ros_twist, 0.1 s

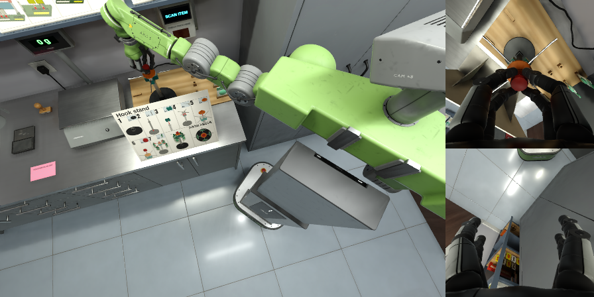R 579 -210 142, 0 0 -100, 0 100 0, 126, tips 18 -74 147, 18 74 147, -18 74 147, -18 -74 147. L -22 817 291, 0 1 -100, 99 10 0, 6, tips 18 11 147, 18 -11 146, -18 -10 146, -18 10 146. Base. Camera -322 165 1032, 24 20 -95, 58 -81 -2

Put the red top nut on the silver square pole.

right_twist: {linear: {x: 0.000, y: 0.000, z: 0.000}, angular: {x: 0.00, y: 0.00, z: 0.00}}
right_gripper: {position: 0.126}
right_thumb: {thumb_x: 0.000, thumb_y: 0.000, thumb_z: 0.000}
right_index: {index_x: 0.000, index_y: 0.000, index_z: 0.000}
right_middle: {middle_x: 0.000, middle_y: 0.000, middle_z: 0.000}
right_ring: {ring_x: 0.000, ring_y: 0.000, ring_z: 0.000}
left_twist: {linear: {x: 0.002, y: -0.001, z: -0.007}, angular: {x: 0.00, y: 0.00, z: 0.00}}
left_gripper: {position: 0.007}
left_thumb: {thumb_x: 0.000, thumb_y: 0.000, thumb_z: 0.000}
left_index: {index_x: 0.000, index_y: 0.000, index_z: 0.000}
left_middle: {middle_x: 0.000, middle_y: 0.000, middle_z: 0.000}
left_ring: {ring_x: 0.000, ring_y: 0.000, ring_z: 0.000}
cmd_vel: {linear: {x: 0.000, y: 0.000}, angular: {z: 0.00}}
